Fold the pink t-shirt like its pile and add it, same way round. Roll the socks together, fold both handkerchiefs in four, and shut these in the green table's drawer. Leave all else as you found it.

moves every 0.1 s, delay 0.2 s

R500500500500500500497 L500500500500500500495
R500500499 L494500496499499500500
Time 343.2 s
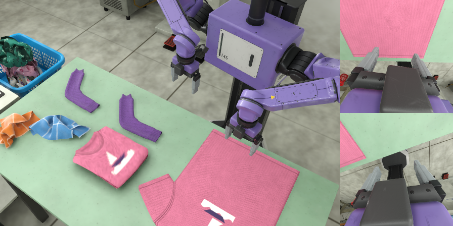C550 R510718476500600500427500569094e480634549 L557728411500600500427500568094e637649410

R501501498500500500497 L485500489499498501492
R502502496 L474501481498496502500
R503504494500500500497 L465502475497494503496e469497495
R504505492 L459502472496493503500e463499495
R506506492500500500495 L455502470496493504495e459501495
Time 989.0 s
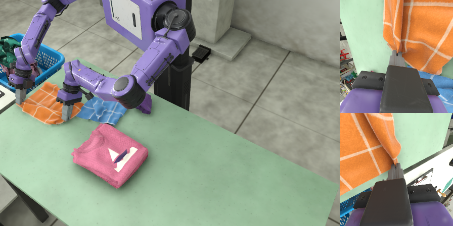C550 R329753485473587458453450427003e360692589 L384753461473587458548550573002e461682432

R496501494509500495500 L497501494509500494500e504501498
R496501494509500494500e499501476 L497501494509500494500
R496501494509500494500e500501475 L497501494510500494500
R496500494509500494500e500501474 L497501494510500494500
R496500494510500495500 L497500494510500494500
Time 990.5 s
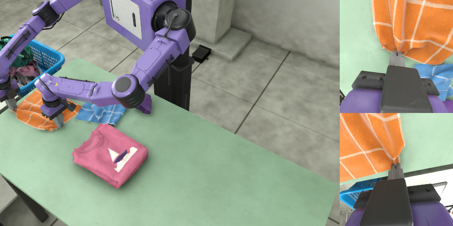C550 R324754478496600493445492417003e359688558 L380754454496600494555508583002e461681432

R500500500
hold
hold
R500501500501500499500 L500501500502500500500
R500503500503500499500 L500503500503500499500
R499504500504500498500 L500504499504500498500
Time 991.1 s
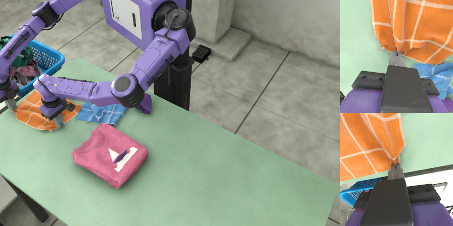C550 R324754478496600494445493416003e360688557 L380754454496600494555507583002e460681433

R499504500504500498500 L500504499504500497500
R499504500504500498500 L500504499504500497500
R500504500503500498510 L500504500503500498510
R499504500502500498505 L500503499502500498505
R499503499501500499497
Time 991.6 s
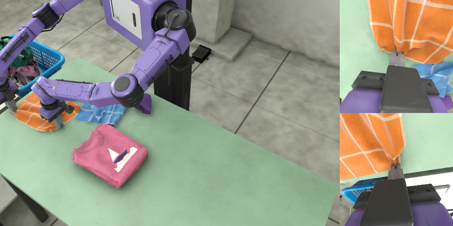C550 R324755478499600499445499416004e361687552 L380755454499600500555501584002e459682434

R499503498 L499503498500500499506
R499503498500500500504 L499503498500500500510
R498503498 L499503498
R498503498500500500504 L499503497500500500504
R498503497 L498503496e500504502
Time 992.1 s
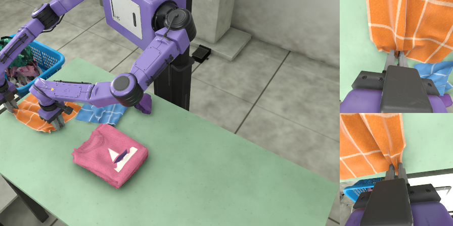C550 R324755477501600501445501416013e361686550 L380755454500600501555499584014e459682434

R498503497500500500504 L497503496499500500505
R498503496 L497503496
R498503496500500500504 L497503496499500500504
R498503496 L497503496
R498503496500500500504 L498503496500500500505
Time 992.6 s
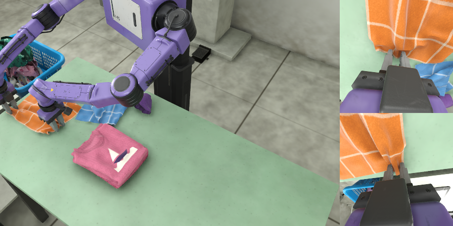C550 R323755476501600501445501416026e362685548 L379755453500600501555499584027e459682434

R497503496 L497503495
R497503496500500500504 L497503495500500500504
R497503496 L497503495
R498503496500500500505 L498503496500500499505
R498503496 L498503496
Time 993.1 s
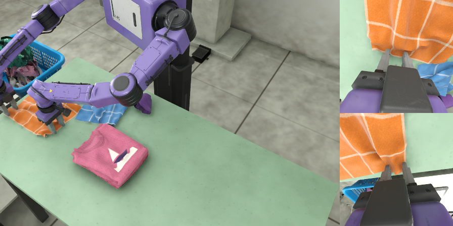C550 R322755475501600501446501416034e363685545 L378755451500600501555499584036e458682435

R498503497500500500504 L498503497499500500505
R498503497 L498503497
L498503497500500500500
R499503498
hold
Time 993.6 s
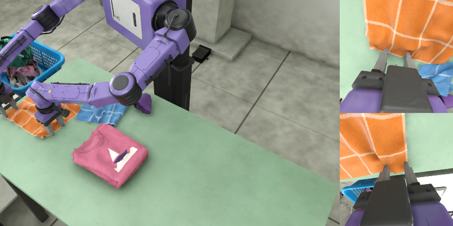C550 R322755474501600501446501416042e364684543 L377755450500600501555500584046e458682435

hold
hold
R500499499 L500500499
R500495499 L500496499
R499490499 L499490499
R500484500e497499506 L499484501
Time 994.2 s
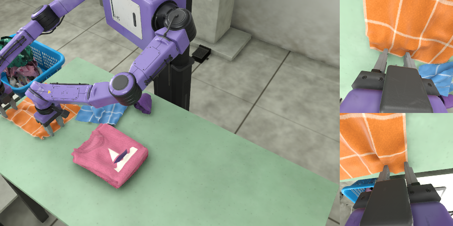C550 R321754474501600501446501416043e364684544 L377755449500600501555499584046e458682435

R503480504 L499479502e499493497
R507477510 L497476504e498493498
R510474516 L494474505
R513473521500500500500 L492473506
R515474523 L491473507
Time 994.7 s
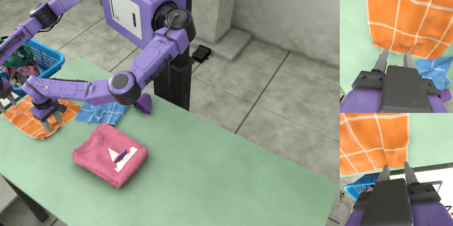C550 R323745476500600501446501416043e360684551 L376746450500600501555499584046e457678434

R515478522 L493477507
R510486515 L495485504
R505494507
hold
hold
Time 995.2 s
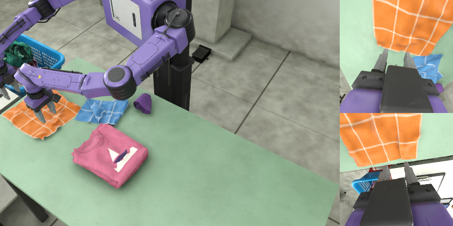C550 R328737484500600500445500416043e355682563 L373737453500600501555499584046e455673434

hold
R499508498e504506496 L501501502
R498516496 L502502502
R497526494 L503503503e502505500
R496529494500500500503 L504504502
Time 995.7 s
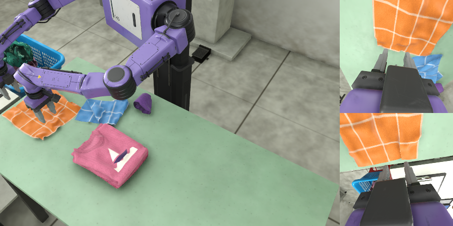C550 R328739483501600501445501416043e356684562 L373737453500600501555499584046e455673434

R497529494 L504505504
R498525496 L505505504500500500497
R499520497 L506506505500500500497
R499516499e505508497 L506506505
R500513500 L506506505
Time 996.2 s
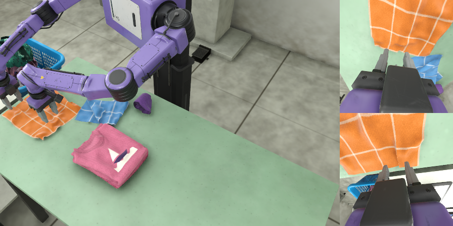C550 R326751481501600501445501416046e359687557 L375739454500600501555499584043e456675434

R500510500500500501503 L506506505
R500506500 L506506505
R500503500500500500503 L506506505
R500503500 L506506505
R499503499500500500504 L505506505
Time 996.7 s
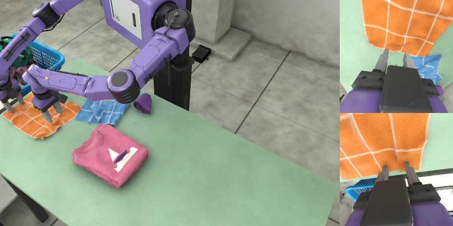C550 R326755481500600501445501416052e360688556 L378742457500600501555499584043e458676433

R499503498 L505506505
R498503498500500500504 L504506505
R498502497 L504505504
R498502497501500499504 L504505503
R498502497 L503504503
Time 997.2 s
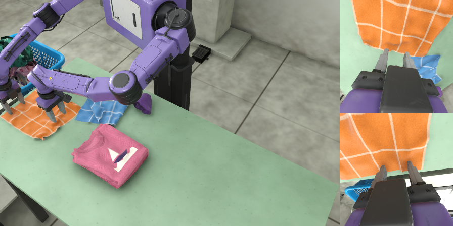C550 R326755480500600500445500416059e360688555 L380744459500600501555499584043e459677432

R498503497500500499504 L503504502
R498503498500500500500
R498503498
hold
L499500500
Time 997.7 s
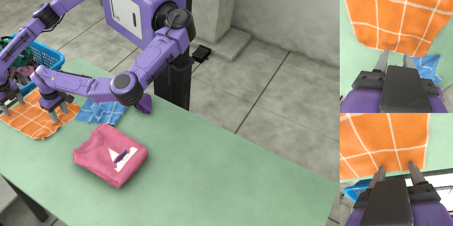C550 R325755479500600500446500416067e361688553 L382746460500600501555499584043e460678432

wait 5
L499501500
Le499504502
hold
hold
L499500499
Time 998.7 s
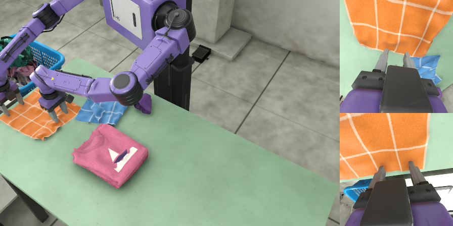C550 R325755479500600500446500416067e361688553 L381746460500600501555499584043e460679432

R500502500
R500496500
R500491500 L499501499
R500486500 L500502499
R501486501500500500494 L500503500
R503490504 L501503501
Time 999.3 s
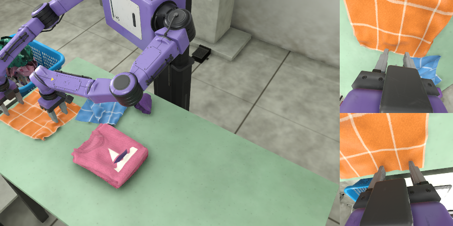C550 R325753479500600501446501416067e360687554 L381746460500600501555499584043e460679432

R506496509500500500493e497504511 L500504501
R510499514e497507519 L500505500
R513500519500500499493e496507525 L500506500
R515500522e495505528 L501506500
R515500522500500499494e496503528 L501506501
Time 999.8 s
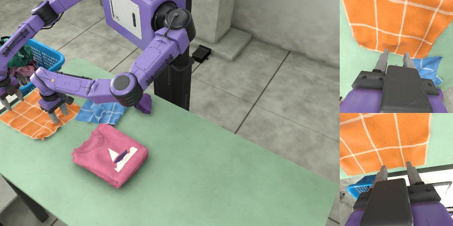C550 R328750483500600500445500416048e359688561 L381748460500600501555499584043e460680432

R513501519 L500506500
R510501514501500500500 L500506500
R506504508 L500507500
R502505503 L500508500
R500508501 L500509500
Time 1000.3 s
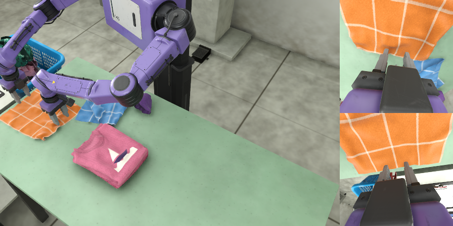C550 R333750490500600501446501416042e357688570 L381751460500600501555499584043e460681433

R500511500 L500510500
R500512500 L500510500
R500511500 L500508500
L500505500
L501504500500500500497
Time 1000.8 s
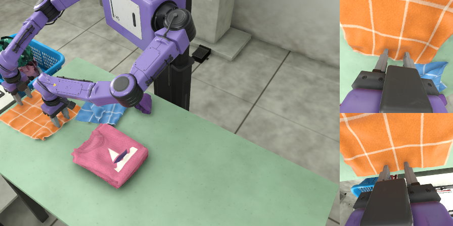C550 R333755491500600501445501416042e358690569 L381755460500600501555499584043e459682434

R500503500
hold
hold
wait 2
R501503501500500499495 L501504500500500499497
R501503501500500499490 L501504501500500499490
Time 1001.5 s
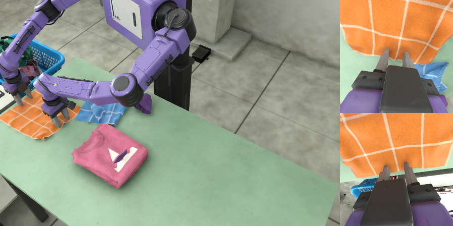C550 R333755491500600501445500416042e358690570 L381755460500600500555500584040e459682434

R502503502 L502503502
R502503503501500500496 L502503503501500500497e502505500
R502503504 L503503503
R502503505501500500495 L503503503501500500495
R502503505 L503503504
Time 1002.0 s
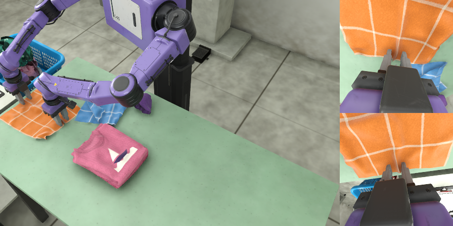C550 R334755491500600500445500416028e358690571 L382755461500600500555500584028e459683434

R502503505500500499495 L502504504500500499496
R503503504e502504504 L502504504
R503503504500500499495 L502503504501500499495
R502503504 L503503504
R502503504501500500496 L503503504501500500496
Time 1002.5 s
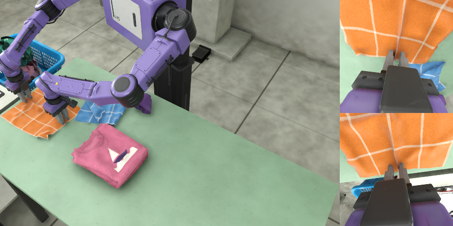C550 R335755493500600500445500416014e358690573 L382755462500600500555500584014e460683434

R502503504
R502503504501500500497 L502503503500500500497
L502503503
R501503503500500499504
hold
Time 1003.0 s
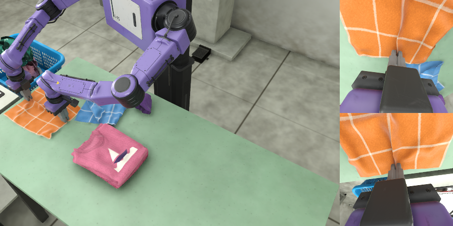C550 R336755494500600500445500416003e358690574 L383755463500600500555500584005e460683434

hold
R500503501501500500500
R500503501501500500495 L501503501501500499495
hold
hold
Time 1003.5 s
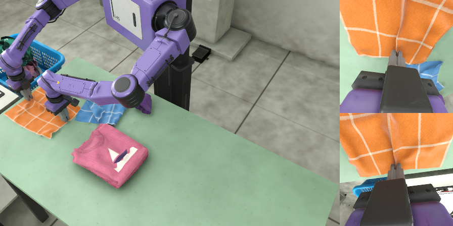C550 R336755495500600500445501416002e358690575 L384755464500600500555500583002e460683434

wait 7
R500498502 L501499501
R501493503500500500500 L501494502500499500500
R501487503 L502487503e503496496
R503482504 L503481504e503494495
R504479505 L504479504
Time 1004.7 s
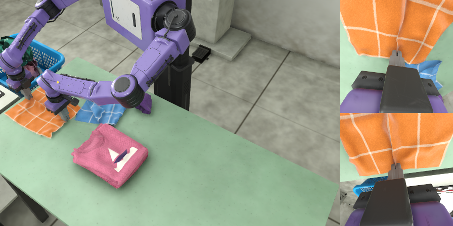C550 R336753495500600500445501416002e357689576 L384753464500600501555499584002e460682433

R504478506 L504479505
R503479506500500500500e497493509 L504480505499500500500
R504481506e498495509 L504481506
R505482507 L504481507
R506482508 L505482508
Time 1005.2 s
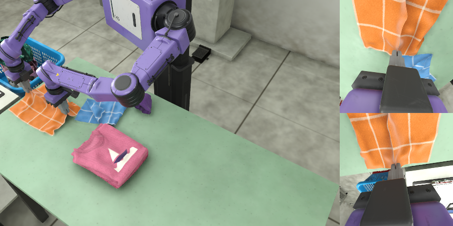C550 R338744498500600500445500416002e356686580 L386744466500600500554500584002e461677430

R506482510 L506482510
R507483511 L507483510e502494497
R507484511 L507483511
R508485511 L508484512
R507485511 L508485512
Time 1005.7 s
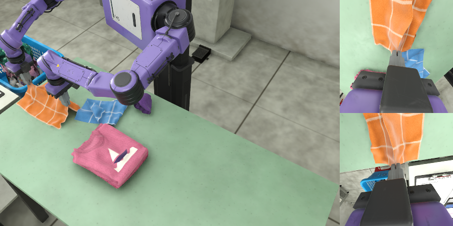C550 R341736502500600500445500416002e354682585 L388736471500600500554500584002e461673429

R508485511e500495512 L508486511
R507485512 L508486512
R508487513 L508486512
R508487513 L508487513
R508488513 L508488513
